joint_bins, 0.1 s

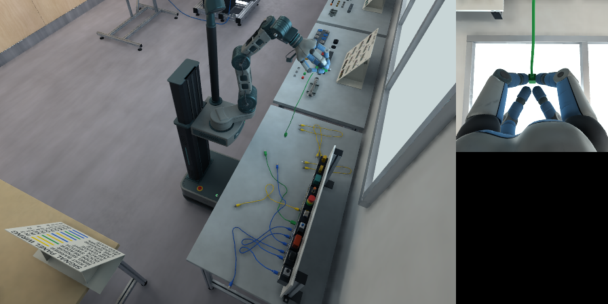R joints -43 24 -17 66 48 66 -80, 546 99 621, 87 -2 -50, 37 70 61, 16, tips 0 -21 157, 22 0 157, 0 14 155, -16 0 155. Torso joints 579. Base. Camera 587 -1026 1385, -25 54 -81, 91 42 -1

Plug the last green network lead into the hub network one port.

128 128 128 128 128 128 128 21 128 128 128 128 128 128 128 128 128 128 128 128 128 128 128 128
